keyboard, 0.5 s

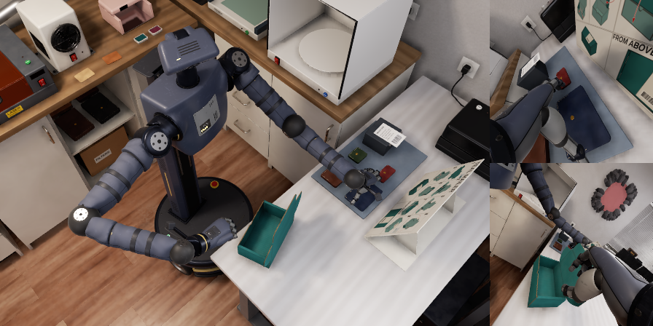R -78 1365 664, 31 91 28, 69 -42 59, 17, tips 15 24 125, 15 69 125, 6 43 75, -10 40 66, -22 39 59. L 461 1585 942, 0 100 0, -73 0 -69, 96, tips 15 36 107, 21 -130 107, 4 -130 108, -12 -131 105, -31 -125 83. Base. Camera 2418, -1 82 57, 100 1 0

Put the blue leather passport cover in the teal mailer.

L> a1 f22 s1
